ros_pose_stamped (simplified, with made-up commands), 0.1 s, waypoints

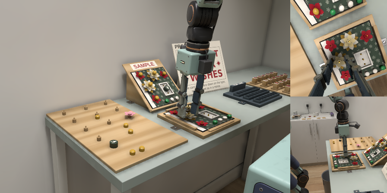R 460 -233 48, 6 -1 -100, -21 -98 0, 38. Base. Camera 1 422 363, 66 -67 -34, -70 -71 4
pose: {position: {x: 0.4605, y: -0.2331, z: 0.0476}, orientation: {x: 0.994, y: -0.104, z: 0.029, w: 0.004}}
gripper: {position: 0.0379}
base: {forward: 0.0000, left: 0.0000, turn_left: 0.000}

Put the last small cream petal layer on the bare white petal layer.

pose: {position: {x: 0.4639, y: -0.2264, z: 0.0666}, orientation: {x: 0.994, y: -0.104, z: 0.029, w: 0.004}}
gripper: {position: 0.0369}
base: {forward: 0.0001, left: 0.0001, turn_left: 0.000}
